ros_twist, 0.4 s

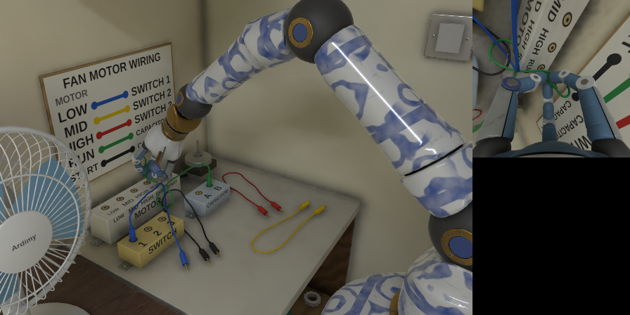R 746 -96 110, 62 1 -78, 78 -1 62, 10, tips 0 -17 147, 11 -2 143, -11 -1 143. Base. Camera 74 531 586, 49 -75 -45, -83 -55 0

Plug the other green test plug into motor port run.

twist: {linear: {x: 0.010, y: -0.006, z: -0.011}, angular: {x: 0.00, y: 0.00, z: 0.00}}
gripper: {position: 0.010}
thumb: {thumb_x: 0.000, thumb_y: 0.000, thumb_z: 0.000}
index: {index_x: 0.000, index_y: 0.000, index_z: 0.000}
middle: {middle_x: 0.000, middle_y: 0.000, middle_z: 0.000}
cmd_vel: {linear: {x: 0.000, y: 0.000}, angular: {z: 0.000}}
